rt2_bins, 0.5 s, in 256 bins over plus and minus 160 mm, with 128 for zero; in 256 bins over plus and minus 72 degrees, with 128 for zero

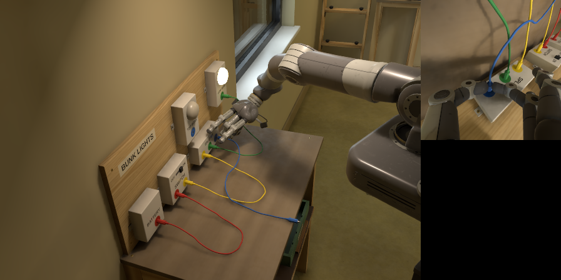R 774 19 61, 17 75 -64, -36 65 67, 6, tips 0 -17 159, 30 95 176, 0 12 161, -30 95 176. Camera -273 885 976, 66 -50 -56, -64 -76 -7

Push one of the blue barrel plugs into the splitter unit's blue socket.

0 132 130 128 128 128 128 255 128 132 124 128 128 128 128 122 122 128 128 128
